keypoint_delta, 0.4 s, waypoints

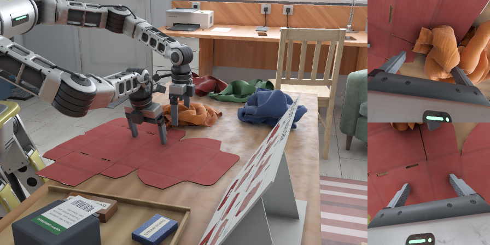R -107 517 1237, 13 97 22, 86 0 -51, 100. L -7 494 1365, -1 100 0, 33 0 94, 110. Base. Camera 534, 0 35 93, 100 -1 0

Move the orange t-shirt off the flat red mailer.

R501510500495500501503500496 L500523500491500471509499528 B500500500
